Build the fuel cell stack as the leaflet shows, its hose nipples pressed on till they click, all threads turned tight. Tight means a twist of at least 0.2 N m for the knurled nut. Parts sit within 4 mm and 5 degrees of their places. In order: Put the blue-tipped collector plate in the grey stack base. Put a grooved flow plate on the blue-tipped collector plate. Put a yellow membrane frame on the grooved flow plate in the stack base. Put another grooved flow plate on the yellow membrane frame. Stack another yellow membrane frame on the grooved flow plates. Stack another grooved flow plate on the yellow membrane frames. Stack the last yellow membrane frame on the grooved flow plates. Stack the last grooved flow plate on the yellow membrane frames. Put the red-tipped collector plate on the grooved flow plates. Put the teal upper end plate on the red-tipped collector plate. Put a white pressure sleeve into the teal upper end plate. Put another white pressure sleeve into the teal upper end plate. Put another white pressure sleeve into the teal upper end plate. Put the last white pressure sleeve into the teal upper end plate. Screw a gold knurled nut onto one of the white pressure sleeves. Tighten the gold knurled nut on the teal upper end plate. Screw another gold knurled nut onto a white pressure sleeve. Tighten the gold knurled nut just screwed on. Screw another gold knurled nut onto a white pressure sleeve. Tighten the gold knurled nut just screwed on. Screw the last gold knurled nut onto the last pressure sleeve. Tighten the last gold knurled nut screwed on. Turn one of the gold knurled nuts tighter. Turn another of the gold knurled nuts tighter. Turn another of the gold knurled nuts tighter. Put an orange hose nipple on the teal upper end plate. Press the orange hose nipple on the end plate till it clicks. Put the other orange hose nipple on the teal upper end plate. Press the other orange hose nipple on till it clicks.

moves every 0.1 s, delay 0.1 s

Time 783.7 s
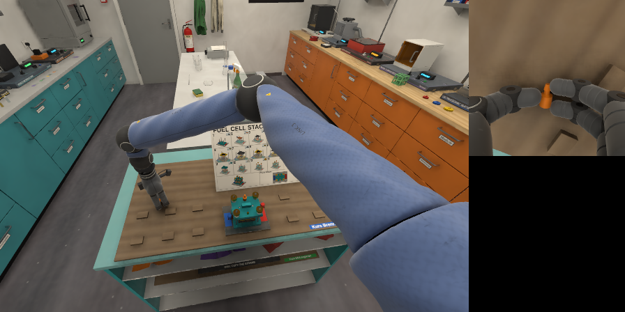C542 R417683376500600500558500418010t500482658i515513660m485515660e517555369 E496542

R500497499
R500494499
R499493499500494500500
R498494499500487500500
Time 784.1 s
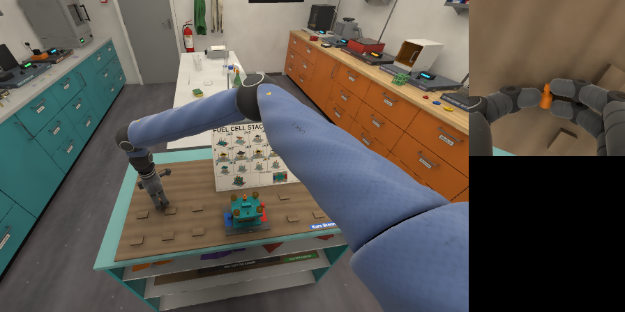C542 R417681376500600500558500419010t500482658i515513660m485515660e517554369 E496542

R498496499500480500500
R498496499500474500500
R497496500500466500500
R496495499500461500500
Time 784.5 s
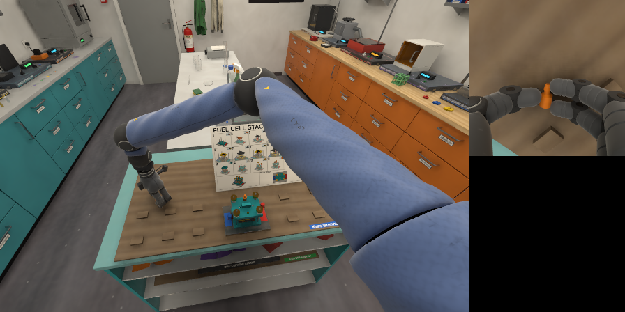C542 R416680376500600500581500442010t500482658i515513660m485515660e515550368 E496542

R497496499500459500500
R497496500500459500500
R497496500500458500500e487480494
R496496500500459500500e492486496
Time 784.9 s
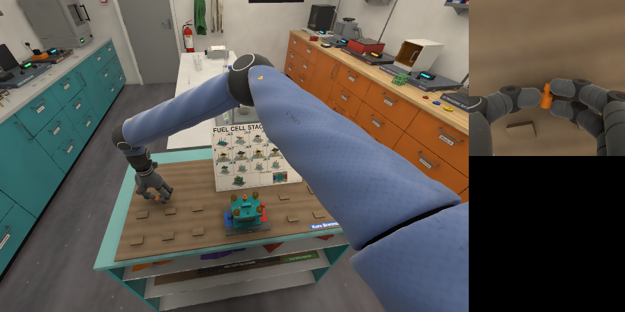C542 R415679376500600500600500498010t500482658i515513660m485515660e512542367 E496542

R497496499500464500500e495498498
R497497500500469500500e498498499
R497497500500476500500
R497496500500484500500e497501499
